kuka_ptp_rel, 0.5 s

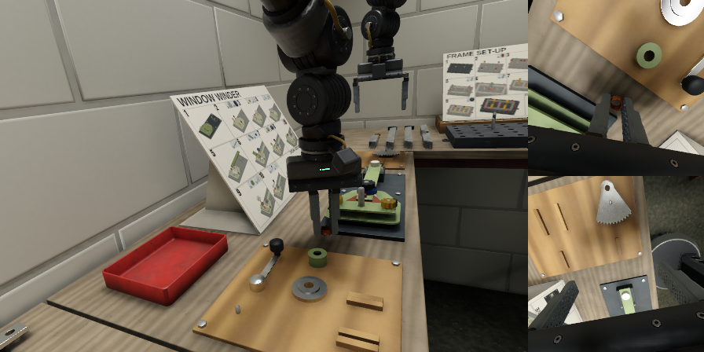R joints 122 42 -124 114 -71 16 -124, 484 -324 1033, 0 0 -100, -98 -20 0, 110. L joints 103 15 -126 116 -56 -2 -49, 439 140 890, 0 0 -100, 83 56 0, 17. Torso joints 755. Base. Camera 236 549 1126, 59 -75 -29, -80 -59 -11

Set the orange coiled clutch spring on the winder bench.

R: PTP_REL {A1 -0.01, A2 -0.03, A3 -0.01, A4 -0.05, A5 0.00, A6 0.01, A7 -0.02}
L: PTP_REL {A1 -1.54, A2 -0.12, A3 -0.81, A4 -1.25, A5 0.58, A6 -0.84, A7 -4.01}
L: GRIP(0.0)
